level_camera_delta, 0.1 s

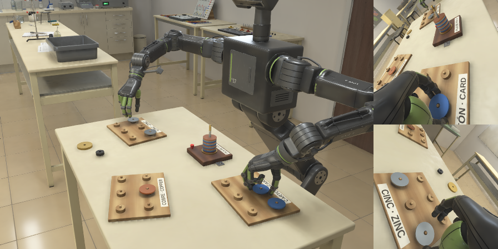R -226 547 1424, -2 100 -2, -39 -3 -92, 55, tips 15 11 124, 24 81 125, 6 82 125, -10 40 66, -22 39 60. L 219 578 895, -2 100 1, 84 2 -54, 43, tips 15 -17 125, 24 -75 126, 6 -75 125, -10 -40 66, -21 -39 59. Base. Camera 605, 0 39 92, 100 0 0

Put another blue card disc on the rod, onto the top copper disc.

R500500500500500500501t500499500i500500500m500500500r500500500l501501499 L500500500500500500483t500495499i500504499m500502499r500500497l500500498 B500500500
